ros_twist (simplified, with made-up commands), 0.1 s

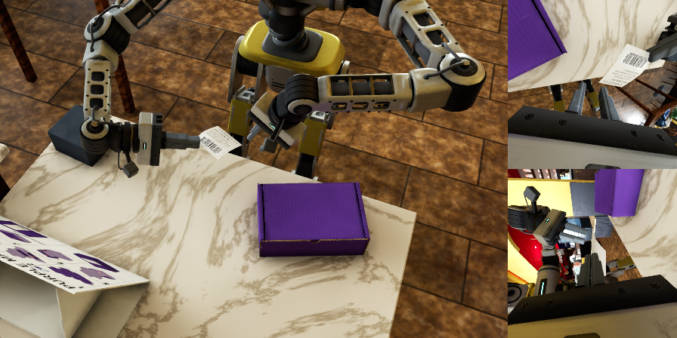R 438 -83 164, -42 89 -20, 26 -9 -96, 0. L 385 49 166, -10 -42 -90, -21 -88 43, 25. Base. Camera 1056 264 987, -57 -19 -80, -34 94 2

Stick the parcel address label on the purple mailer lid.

right_twist: {linear: {x: 0.000, y: 0.000, z: 0.000}, angular: {x: 0.00, y: 0.00, z: 0.00}}
right_gripper: {position: 0.000}
left_twist: {linear: {x: 0.000, y: 0.000, z: 0.000}, angular: {x: 0.00, y: 0.00, z: 0.00}}
left_gripper: {position: 0.025}
cmd_vel: {linear: {x: 0.097, y: 0.006}, angular: {z: 0.62}}
